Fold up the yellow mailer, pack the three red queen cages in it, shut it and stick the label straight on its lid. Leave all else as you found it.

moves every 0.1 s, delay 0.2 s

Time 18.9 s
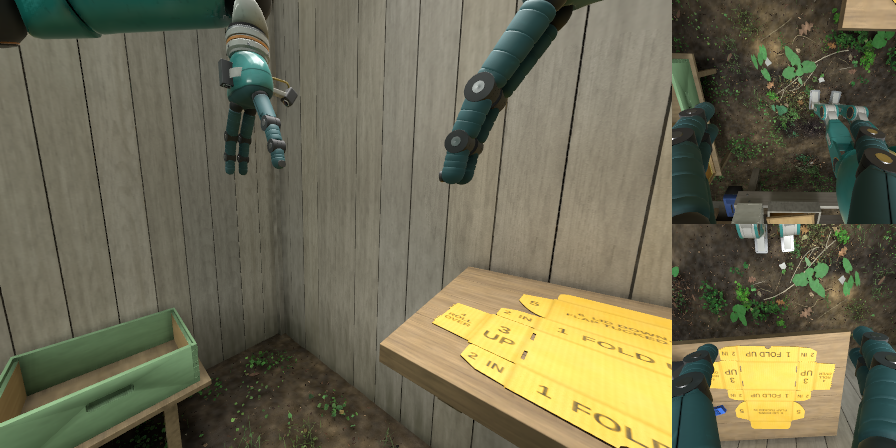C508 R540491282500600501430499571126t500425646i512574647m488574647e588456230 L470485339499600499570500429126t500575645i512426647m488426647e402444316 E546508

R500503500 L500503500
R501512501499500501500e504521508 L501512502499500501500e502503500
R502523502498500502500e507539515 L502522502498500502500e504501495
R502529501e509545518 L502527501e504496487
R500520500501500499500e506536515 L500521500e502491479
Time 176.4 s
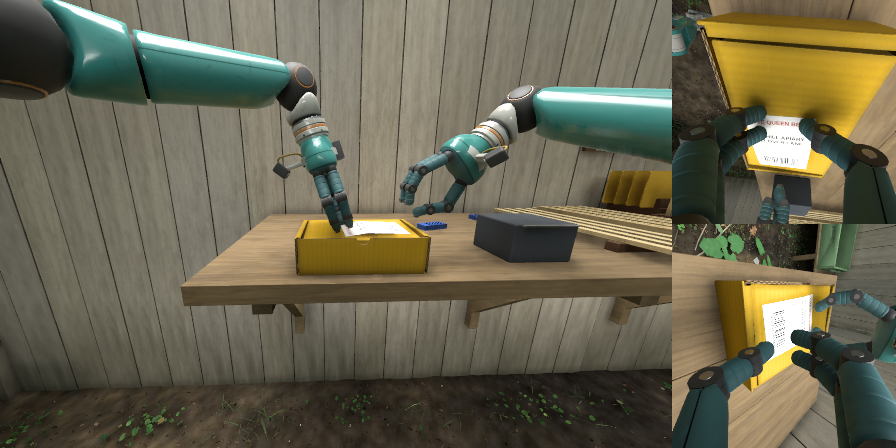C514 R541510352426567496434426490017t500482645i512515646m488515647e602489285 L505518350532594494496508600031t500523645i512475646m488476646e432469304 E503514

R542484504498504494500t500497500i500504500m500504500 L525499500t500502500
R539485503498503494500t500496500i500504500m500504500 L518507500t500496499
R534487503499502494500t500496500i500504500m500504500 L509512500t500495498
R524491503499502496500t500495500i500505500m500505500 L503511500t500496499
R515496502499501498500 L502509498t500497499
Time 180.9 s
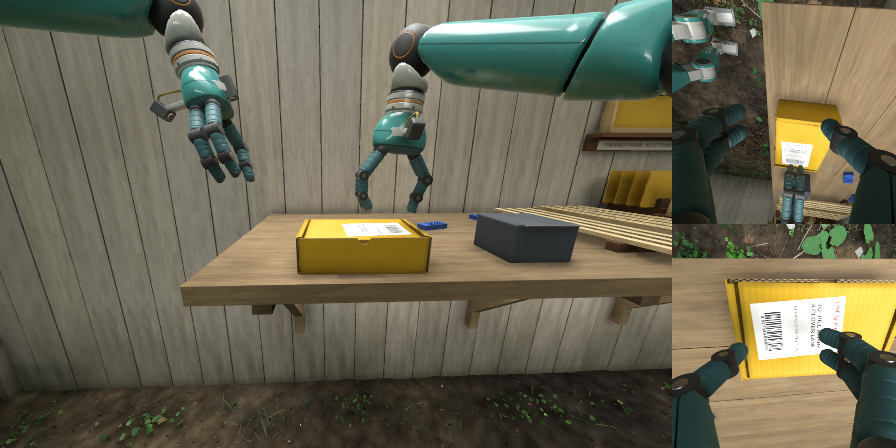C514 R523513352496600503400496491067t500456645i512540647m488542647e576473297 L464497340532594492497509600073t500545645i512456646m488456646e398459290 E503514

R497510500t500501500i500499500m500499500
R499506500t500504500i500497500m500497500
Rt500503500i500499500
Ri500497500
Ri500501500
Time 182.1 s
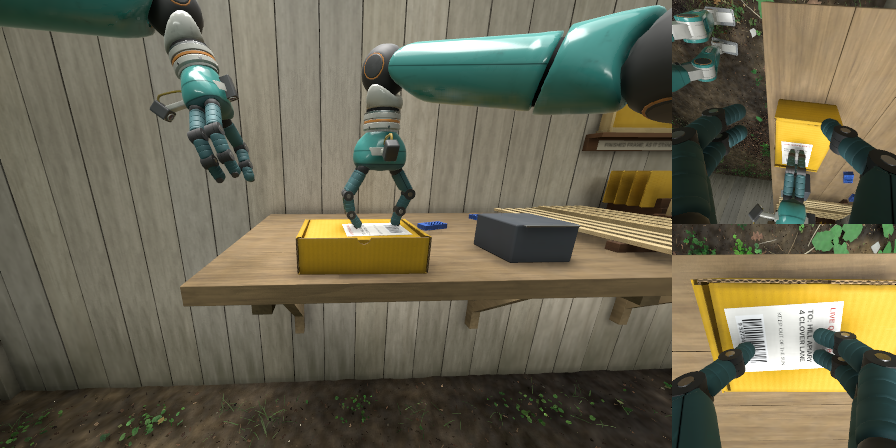C514 R521518352499600504400499491056t500463645i512536647m488537647e573475297 L464497340532594492497509600073t500545645i512456646m488456646e398459290 E503514

R500501500
R500501500
R500502500
hold
R500500500
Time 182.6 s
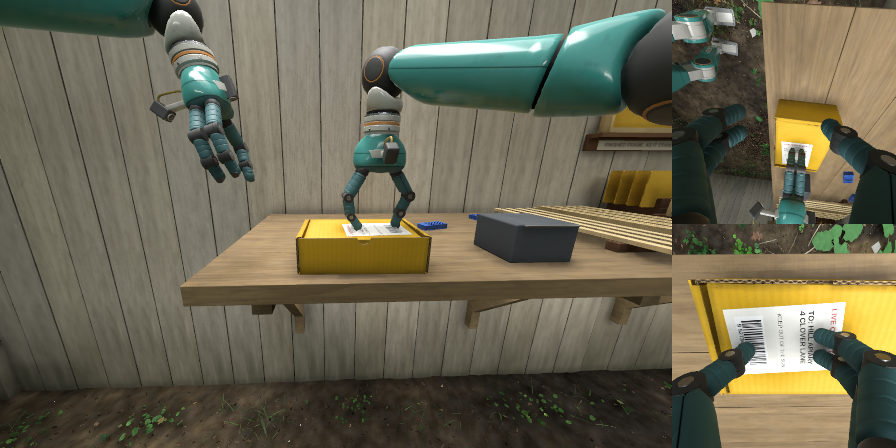C514 R521519352499600504400499491056t500463645i512536647m488536647e574476297 L464497340532594492497509600073t500545645i512456646m488456646e398459290 E503514

hold
hold
hold
Rm500500499
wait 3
R500501500500500501500m500500501
R500501500500501501500
R501501500499502501500
R500501500499503500500
R500501500500504500500t500499500
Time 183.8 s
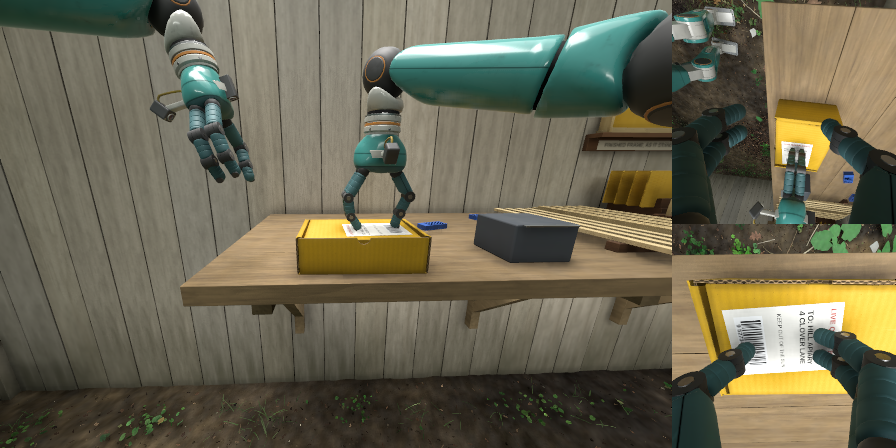C514 R521519352498600504400498493056t500463645i512536647m488536647e574476297 L464497340532594492497509600073t500545645i512456646m488456646e398459290 E503514

R500501500500504500500
R500501500500503501500
hold
hold
R500502500500500499500
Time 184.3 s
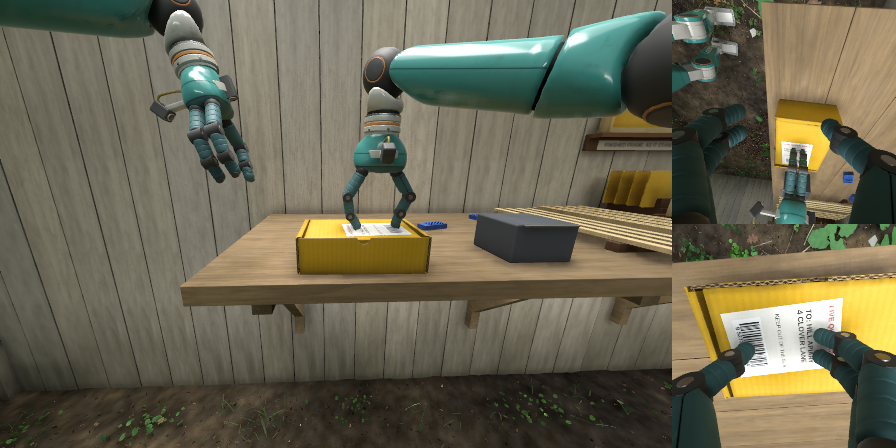C514 R521519352498600504400498498056t500463645i512536647m488536647e574476297 L464497340532594492497509600073t500545645i512456646m488456646e398459290 E503514

R500503500
R500504500
R501505500
hold
hold
hold
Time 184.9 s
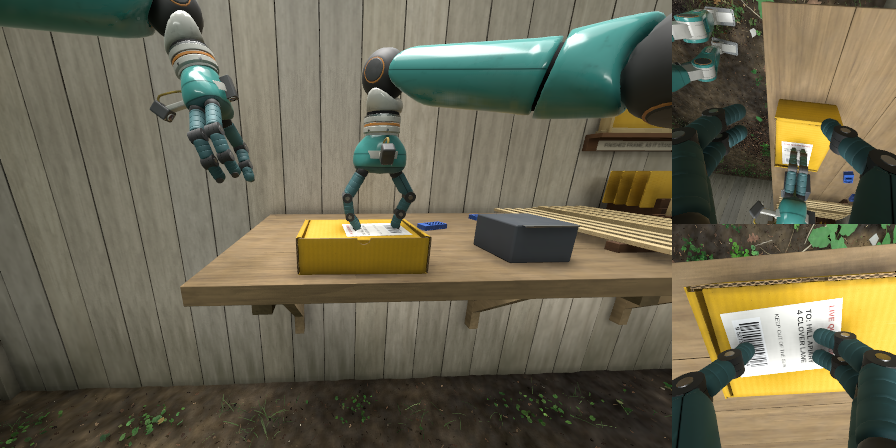C514 R521519352498600504400498498056t500463645i512536647m488536647e574476297 L464497340532594492497509600073t500545645i512456646m488456646e398459290 E503514

Rt500500501
hold
Rm500501500
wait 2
R500506500500500498500
R499507500500500496500m500500499
R500507500499500496500
Rm500501500
R501507500
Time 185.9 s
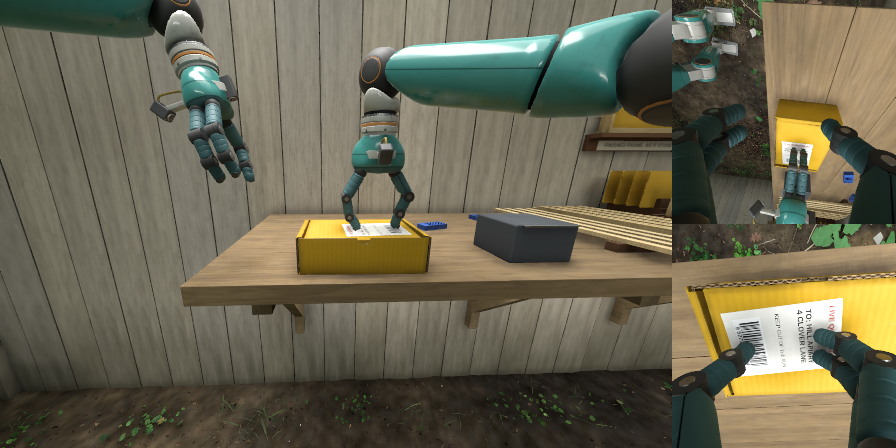C514 R520519352501600505400501498056t500463646i512536646m488536646e572476298 L464497340532594493497509600073t500545645i512456646m488456646e398459290 E503514

R501505500500500500500t500500499m500501501
R500498500500499504500
R498490499499499509500
R490485499500499512500
R482489499500499513500
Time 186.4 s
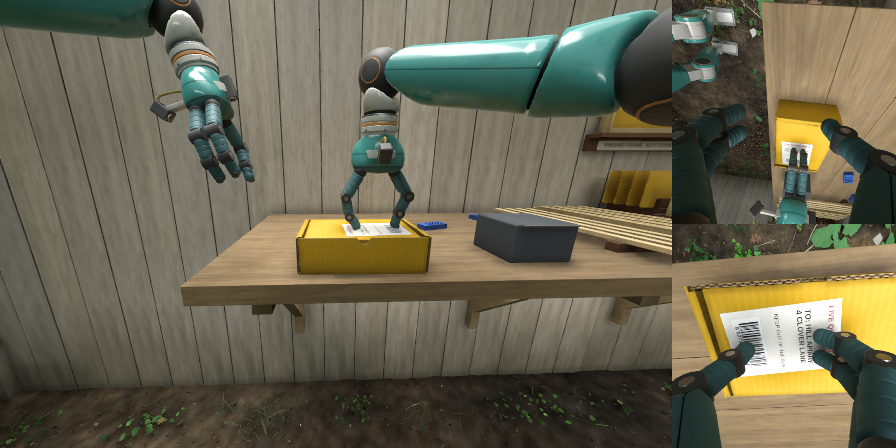C514 R520518351497600504400497498057t500463645i512536647m488536646e574476297 L464497340532594492497509600073t500545645i512456646m488456646e398459290 E503514

R480497500500500510500
R483504500500500506500
R490508500
R496510500500500501500
R499507500
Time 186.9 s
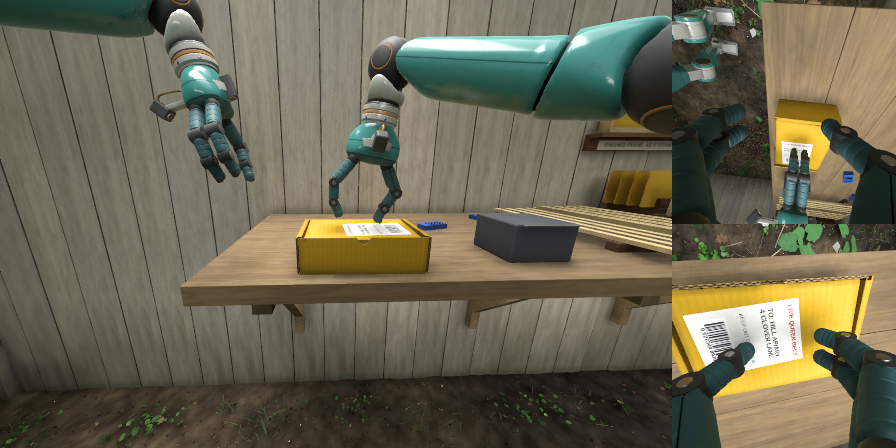C514 R512516351480598503402480497057t500463645i512537647m488537647e573479297 L464497340532594493497509600073t500545645i512456646m488456646e398459290 E503514

hold
R500503500
Rt500500501
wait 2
R507487500499500502500t500497501i500502500m500502500
R515472500498499505500t500494500i500504500m500504500
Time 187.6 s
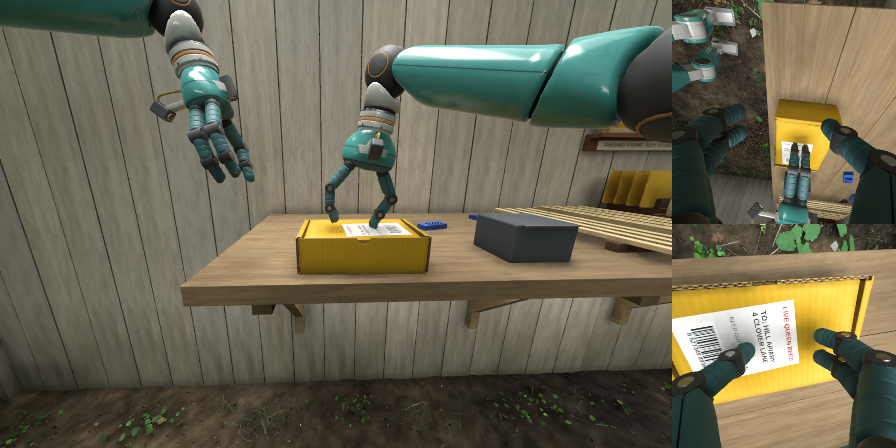C514 R511517351480598504402480497057t500463645i512537647m488537647e573479297 L464497340532594493497509600073t500545645i512456646m488456646e398459290 E503514

R530470501498499508500i500505500m500505500
R543479499498500509500
R551484499498500510500t500496500i500505500m500505500
R552485499497500510500
R550485499498500510500t500495500i500506500m500505500e535497486
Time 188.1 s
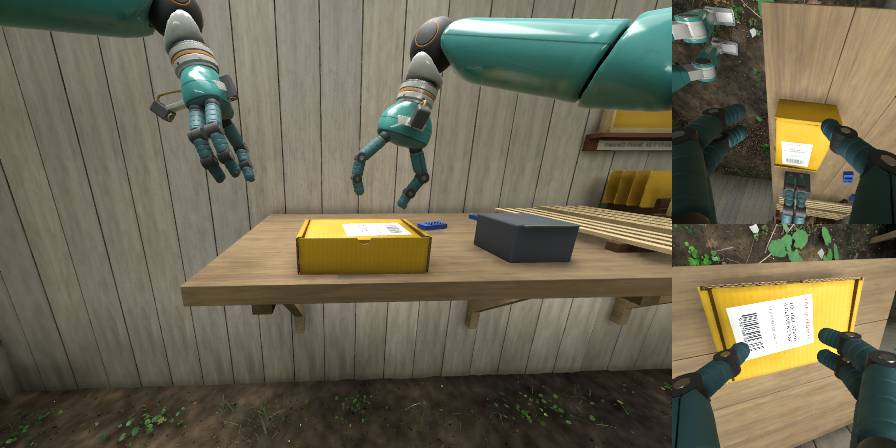C514 R528505351466594500406466497068t500457646i512542647m488542647e588477294 L464497340532594493497509600073t500545645i512456646m488456646e398459290 E503514

R545485499499500509500i500504500m500504500
R538487499500500507500t500494500i500506500m500506500
R530490499500500506500t500496500i500504500m500504500
R520493499500500504500t500497500m500503500
R512496499499500502500m500502500
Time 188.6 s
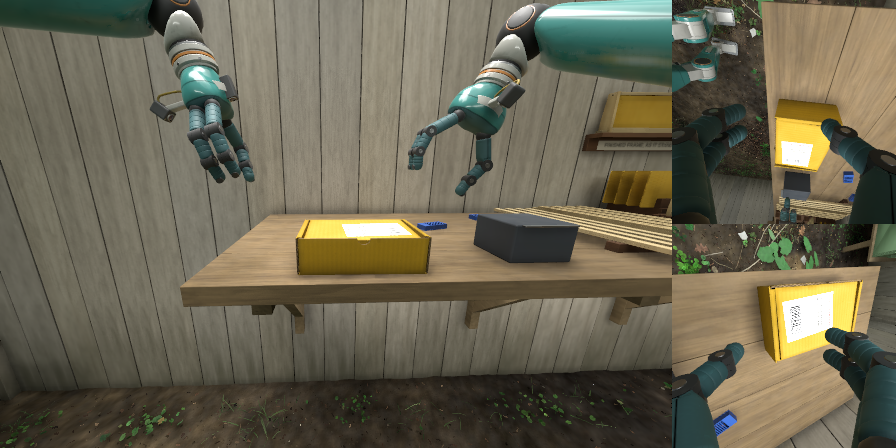C514 R551497351452588499413452498082t500450646i512549647m488549647e603476287 L464497340532594493497509600073t500545645i512456646m488456646e398459290 E503514

R506498500t500499500i500501500
R502500500500500500500
hold
hold
hold
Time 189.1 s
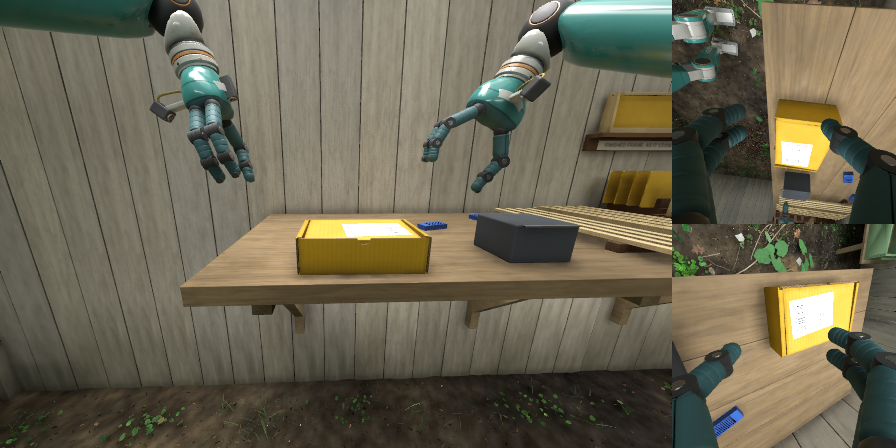C514 R554496350450587498413450498085t500449646i512550647m488550647e604476286 L464497340532594492497509600073t500545645i512456646m488456646e398459290 E503514

hold
hold
R499500500
hold
hold
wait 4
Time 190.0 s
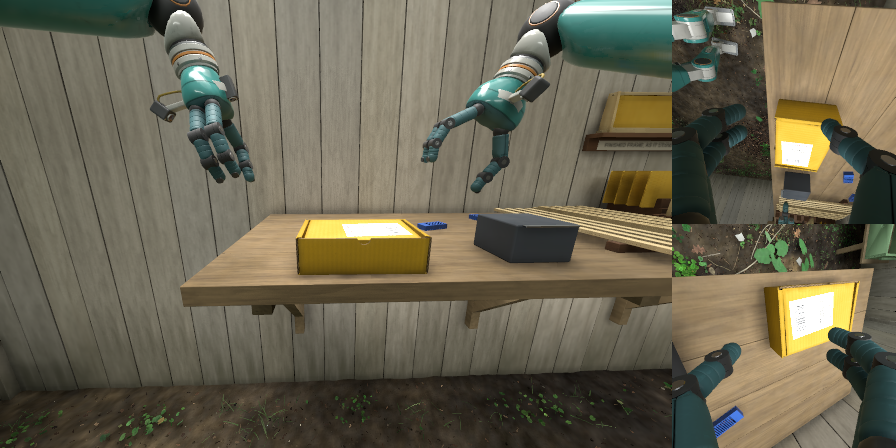C514 R554496350450587498413450498085t500449646i512550647m488550647e604476286 L464497340532594492497509600073t500545645i512456646m488456646e398459290 E503514

hold
hold
hold
hold
hold
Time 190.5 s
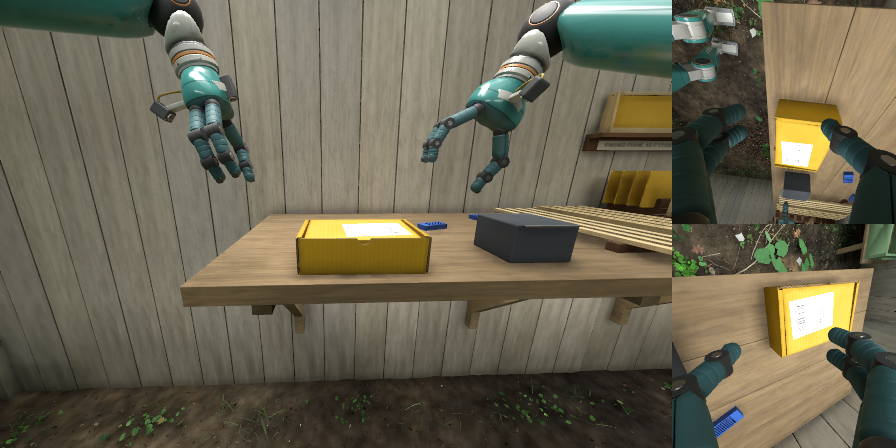C514 R554496350450587498413450498085t500449646i512550647m488550647e604476286 L464497340532594492497509600073t500545645i512456646m488456646e398459290 E503514

done
